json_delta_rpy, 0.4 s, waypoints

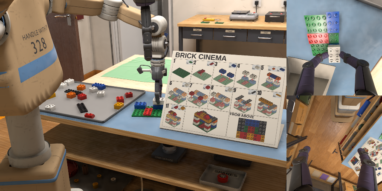R 375 -163 410, 0 0 -100, 0 100 0, 126, tips 0 -74 146, 0 74 147. L 429 419 50, -1 0 -100, 19 98 0, 24, tips 0 21 145, 0 -20 146. Base. Camera 356 -963 594, 1 93 -36, 100 -3 -5

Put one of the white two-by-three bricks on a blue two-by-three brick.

{"right": {"position": {"x": -1.1, "y": -0.8, "z": 0.2}}, "left": {"position": {"x": -0.1, "y": -1.6, "z": -14.0}, "grip": 0.07, "thumb": {"thumb_x": 0.0, "thumb_y": -30.2, "thumb_z": -15.5}, "index": {"index_x": 0.0, "index_y": 43.3, "index_z": -26.0}}, "base": {"forward": -0.1, "left": 0.0, "turn_left": 0.0}}
